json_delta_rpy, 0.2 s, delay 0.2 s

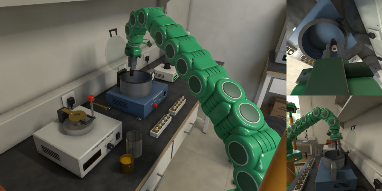R 865 209 233, 19 5 -98, 95 26 20, 22. Camera -209 438 653, 84 -24 -49, -26 -97 2

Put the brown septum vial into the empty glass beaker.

{"arm": {"position": {"x": -31.1, "y": 5.9, "z": 6.9}, "rotation": {"roll": -0.1, "pitch": -0.4, "yaw": 0.0}, "grip": 0.17}}
